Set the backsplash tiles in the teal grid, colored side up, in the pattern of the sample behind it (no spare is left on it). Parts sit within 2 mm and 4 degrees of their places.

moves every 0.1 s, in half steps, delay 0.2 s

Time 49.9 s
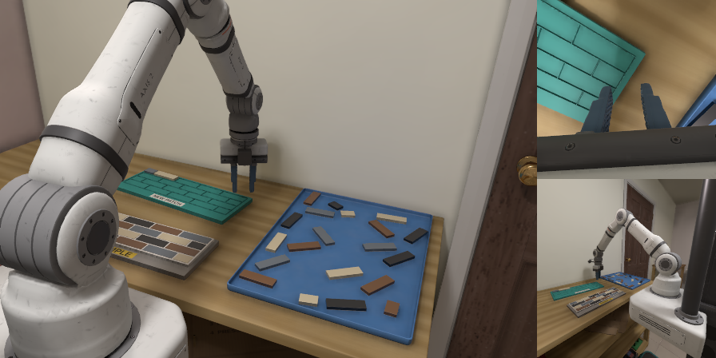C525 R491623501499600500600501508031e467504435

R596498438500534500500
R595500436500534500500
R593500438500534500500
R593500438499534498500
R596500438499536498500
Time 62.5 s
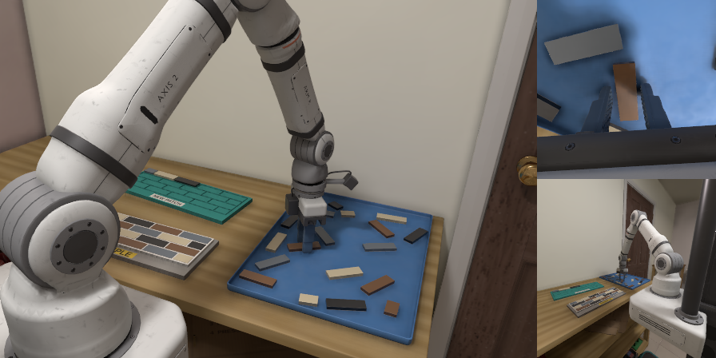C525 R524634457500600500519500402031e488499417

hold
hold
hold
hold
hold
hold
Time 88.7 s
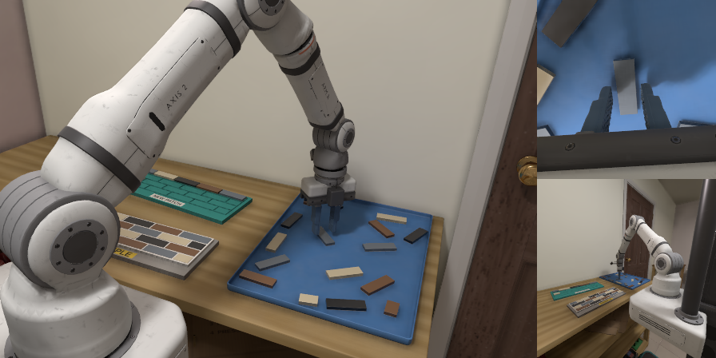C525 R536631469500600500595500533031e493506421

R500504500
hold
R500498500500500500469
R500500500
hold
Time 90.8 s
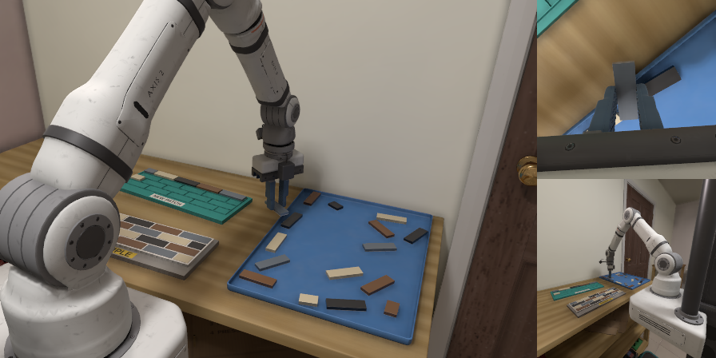C525 R506624485501600500585500552021e476499427

R399500558500484500500
R398498556500484500500
R400498555500484500500
R401498554501482502500
R400500555501482502500
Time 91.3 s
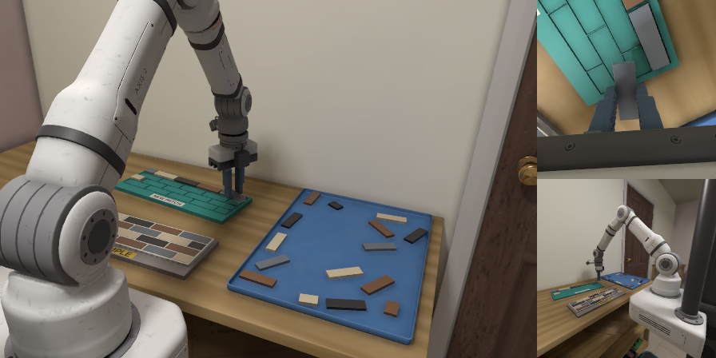C525 R480624499501600500577500564021e463500434

R400502555501484502500
R400502555500484500500
R401504557500484500500
R400506555500482500500
R403510553501482502500
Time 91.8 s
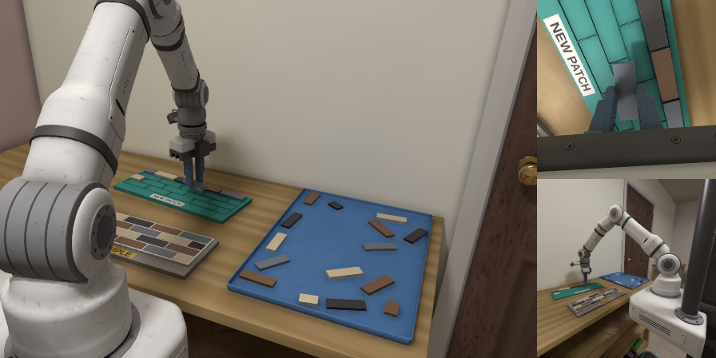C525 R454624513501600500566500575021e449505441

R409512551501484502500
R422512545501484502500
R435512536500484500500
R456508524500486500500
R471504515500490500500
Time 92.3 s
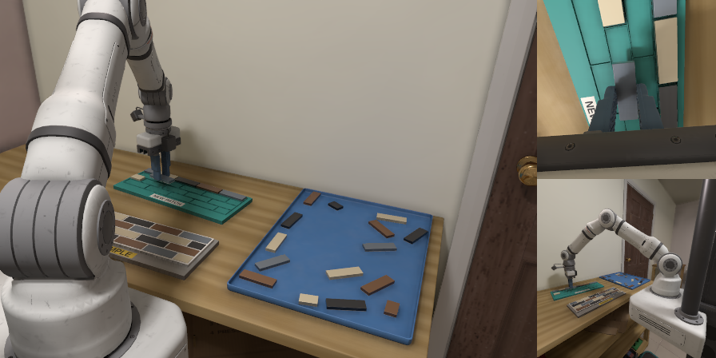C525 R431627525500600500554500584021e437515448

R489502508
R497500502
hold
hold
hold
R500504500
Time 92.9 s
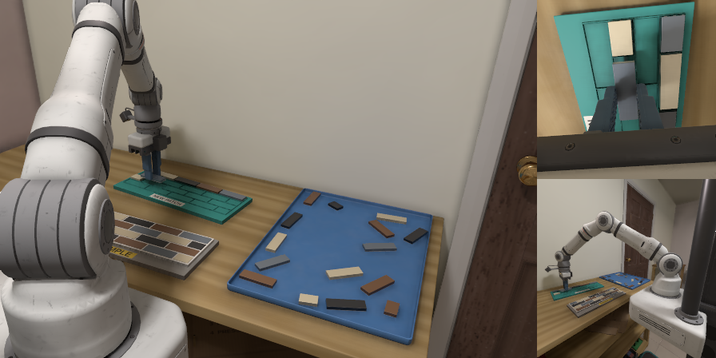C525 R426628528500600500549500587021e433519451

R500508500
R500512500
R500514500
R500514500
R500510500
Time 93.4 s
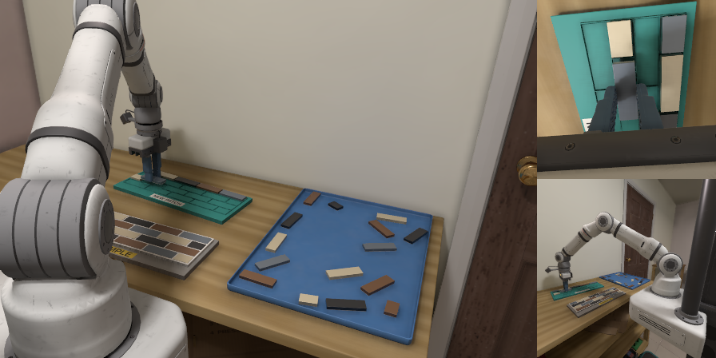C525 R426630528500600500549500587021e433519451

hold
R500502497500500500510
hold
R500500500
hold
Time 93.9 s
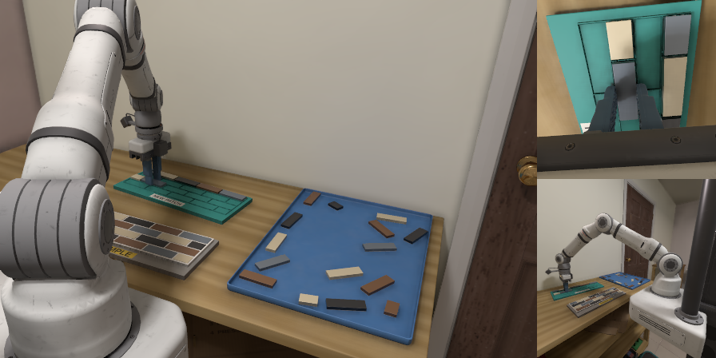C525 R426632528500600500549500587021e433521452

hold
hold
R500488500
R502478499
R509472491501496502500
R519476482500492500500
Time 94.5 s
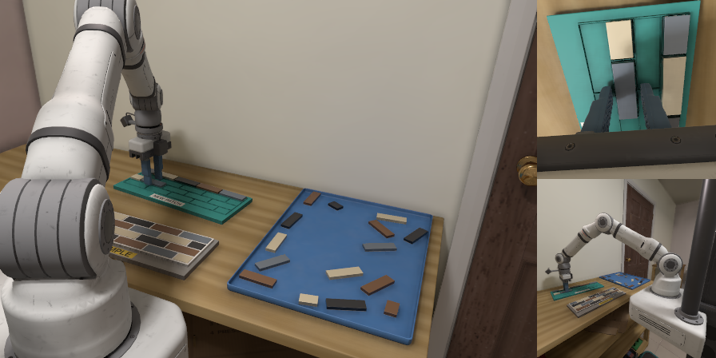C525 R426630528500600500549500587031e433520452

R537478469500490500500
R552480456500486500500
R569484442500484500500
R580488432500484500500
R585494429500486500500
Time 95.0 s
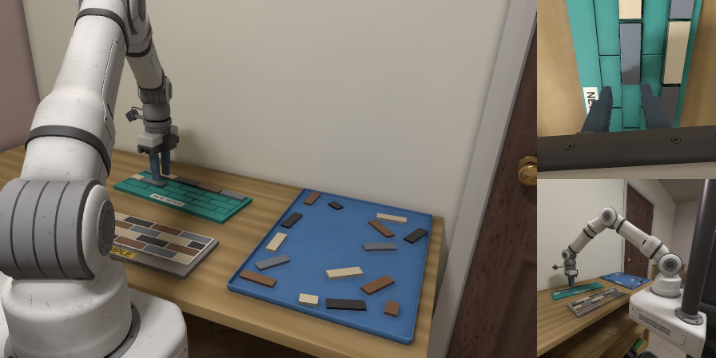C525 R435625521500600500541500591031e437512447

R588496427499486498500
R589498425499486498500
R588500424499484498500
R588500424500484500500
R588500427500484500500
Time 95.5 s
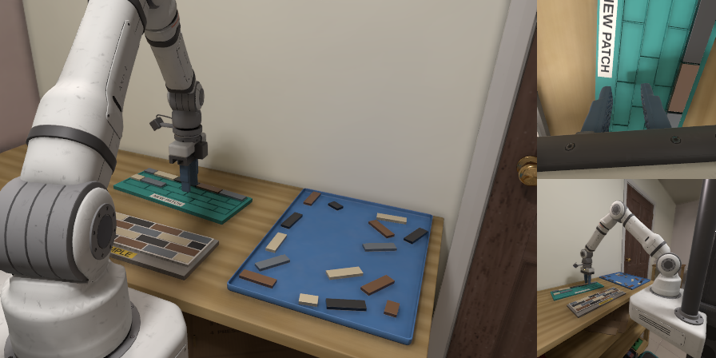C525 R457624503500600500529500596031e448501438

R589498425499486498500
R589500425499486498500
R589498425499486498500
R588500424498484501500
R589500425500484500500
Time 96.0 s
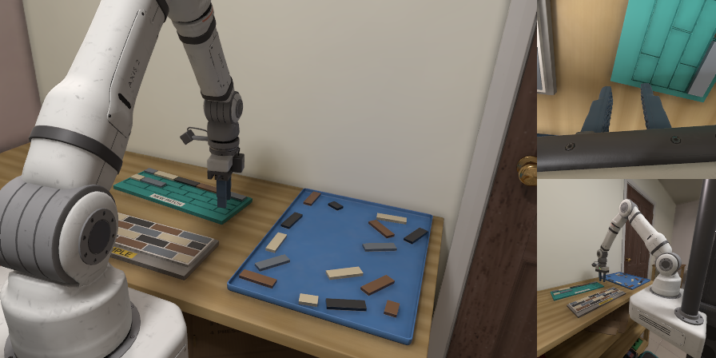C525 R480624484500600501516499599031e460494428

R589500425499486498500
R588500427499486498500
R588500427499484498500
R589500425499484498500
R588500424499486498500
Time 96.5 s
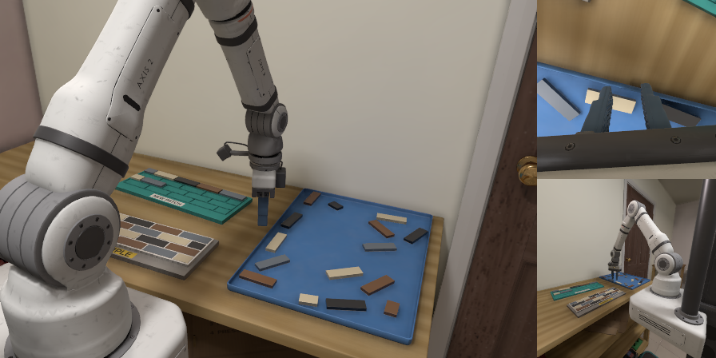C525 R503624465500600500502500600031e473491419

R588504424500486500500
R588508427500486500500
R586510428499484498500
R581510431499484498500
R571510441499484498500
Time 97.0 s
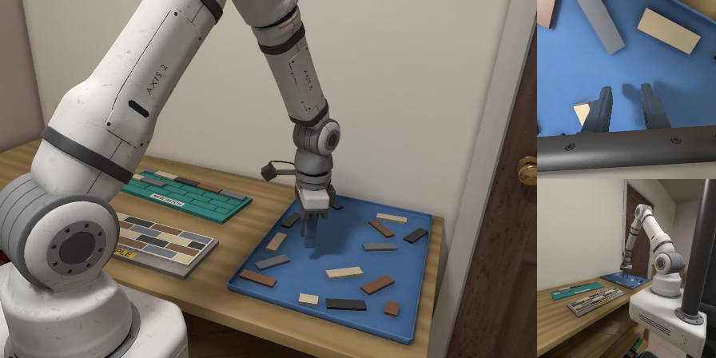C525 R527625447499600501489499599031e486491409

R557510453499486498500
R539508468499488498500
R525504480500492500500
R512504489
hold
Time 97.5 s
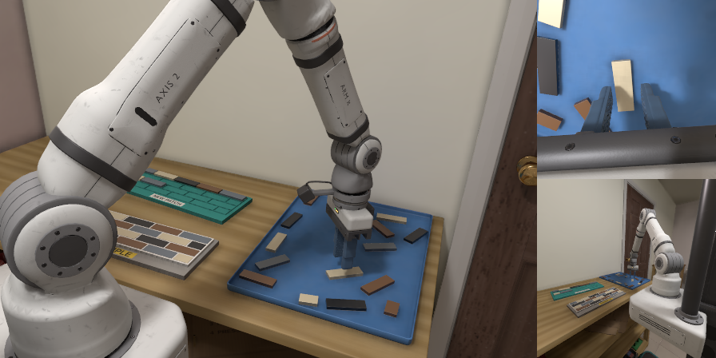C525 R542627434500600500476500597031e495494402

hold
R498498501
hold
hold
R500506503
R500514503500502500500
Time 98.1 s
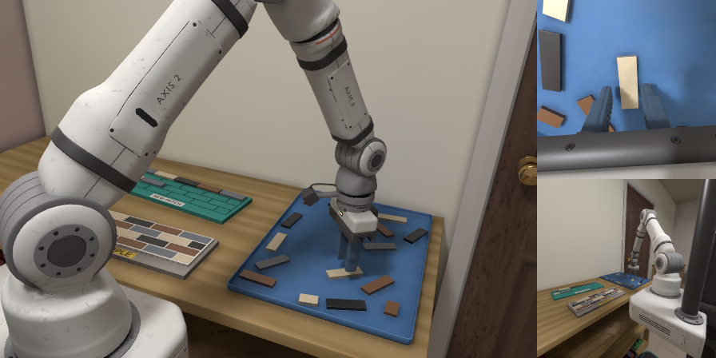C525 R543628434500600500476500597031e496495402

R500520503
R500522503500502500500
R500520503500502500500
R498516501
R500508500
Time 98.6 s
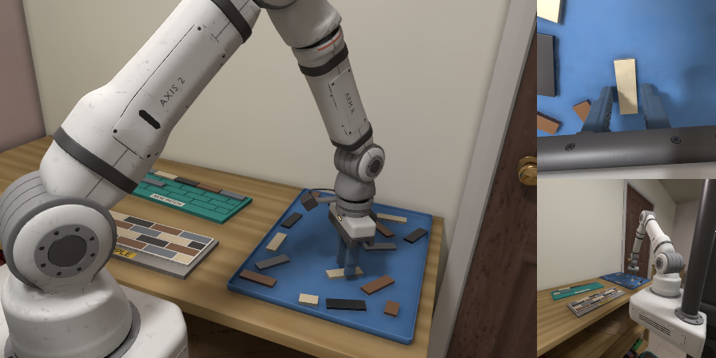C525 R543631434500600500477500597031e498497403

R500504500
hold
R500500500
R500498500500500500469
hold
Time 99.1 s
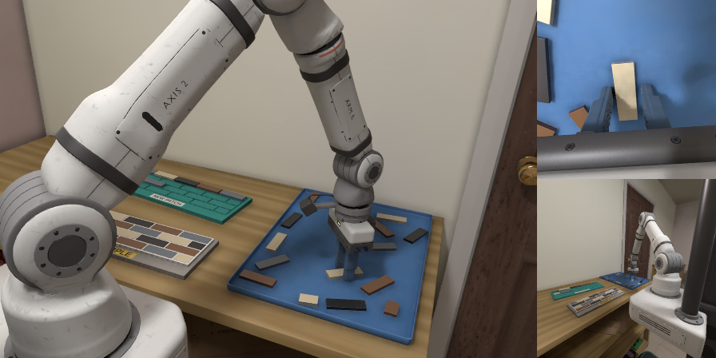C525 R543634434500600500477500597031e499499404

hold
hold
hold
hold
hold
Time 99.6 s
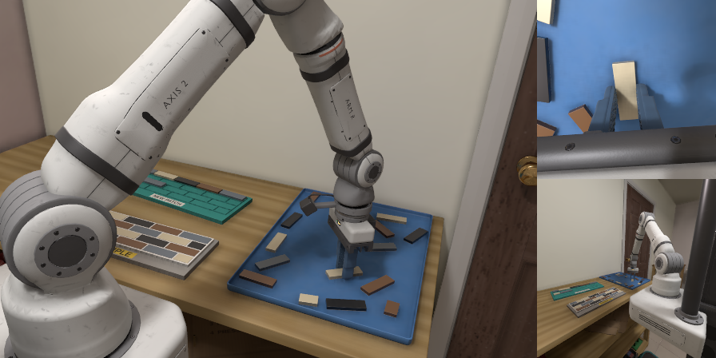C525 R543633434500600500477500597021e499499404

hold
R499490498
R498478501
R492470506500504500500
R481468515500508500500
R466472528500512500500
R452474543500514500500
R437482556500516500500
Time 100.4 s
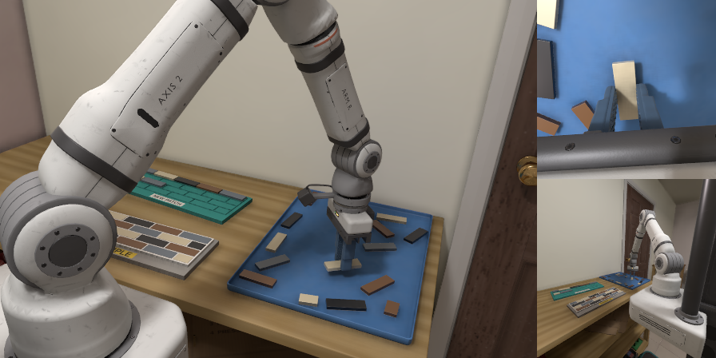C525 R541628436500600500480500598021e496495403

R426486566500516500500
R419492569500516500500
R418494572501516502500
R417498573501516502500
R417500573501516502500
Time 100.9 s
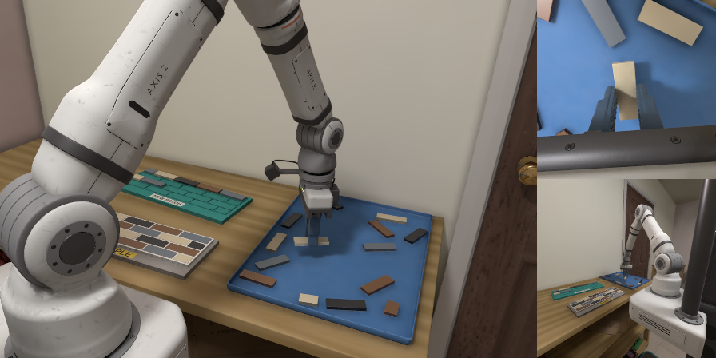C525 R524624450500600500494500600021e485491410

R417500573500516500500
R418498572500516500500
R418500572501514502500
R415500571501514502500
R417500573501516502500
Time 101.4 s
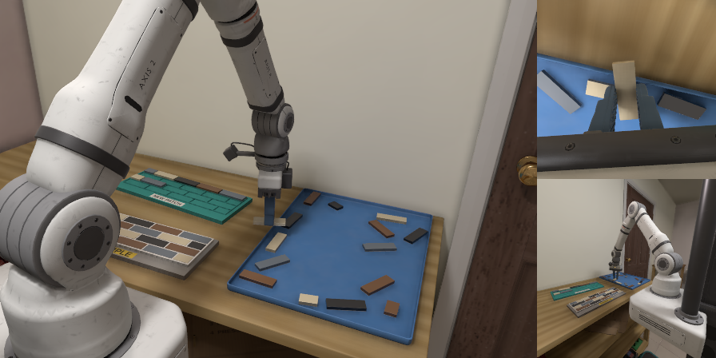C525 R503624468501600500508500600021e473492419

R417500573500516500500
R418500572500516500500
R415498571501516502500
R415500571501516502500
R418500572501516502500
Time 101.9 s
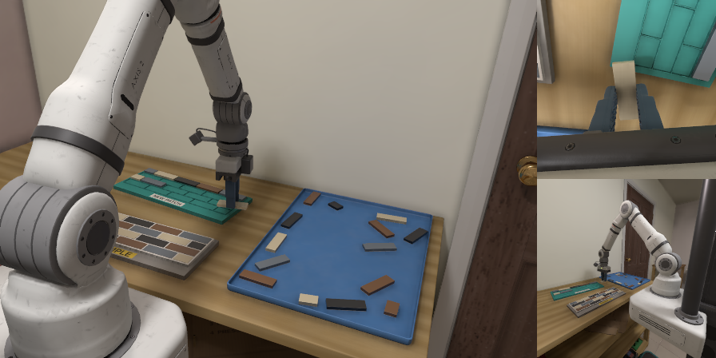C525 R481624486500600499522501598021e462495429

R418504572500516500500
R418506572500516500500
R419510569501516502500
R424512565503514500500
R435512557503514500500
